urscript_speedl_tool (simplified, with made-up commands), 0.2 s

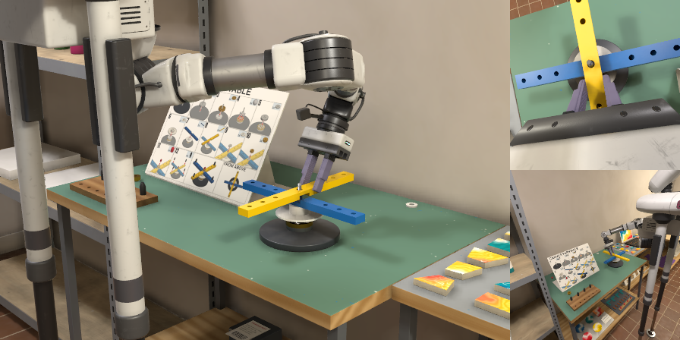R 114 492 1511, -35 87 -35, -70 0 72, 29. Base. Camera 603, 0 29 96, 100 2 0

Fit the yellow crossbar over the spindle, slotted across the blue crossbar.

speedl(in_tool([-0.026, 0.001, 0.046, 0.00, 0.00, 0.00]), a=5)
rq_move(215)
set_base([0.000, 0.000, 0.00])
